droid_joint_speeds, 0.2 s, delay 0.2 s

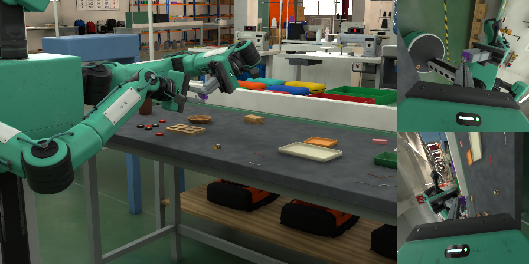R joints 75 -11 -73 98 42 -44 124, 420 382 200, 17 95 -26, -6 -26 -96, 16. L joints 68 93 -56 105 -25 94 12, 396 414 203, -16 -85 -50, -8 -49 87, 2. Torso joints 482. Camera 1403 -721 458, -65 72 -24, 74 67 -1

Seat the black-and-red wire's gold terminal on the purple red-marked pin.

[0.00, 0.00, 0.00, 0.00, 0.00, 0.00, 0.00, 1.00, 0.00, 0.01, 0.00, 0.01, 0.01, 0.02, 0.00, 0.85, 0.000]
